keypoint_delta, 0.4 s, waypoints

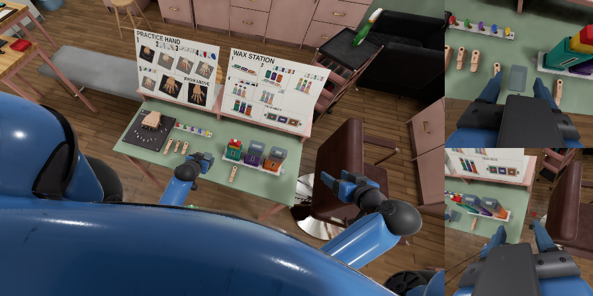R 371 602 202, -4 74 67, 100 0 7, 59. L -83 802 354, 20 77 61, 95 0 -32, 68. Base. Camera 902, 0 89 45, 100 0 0

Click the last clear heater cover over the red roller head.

R500500499 L504537515500502498500502498 B500500500
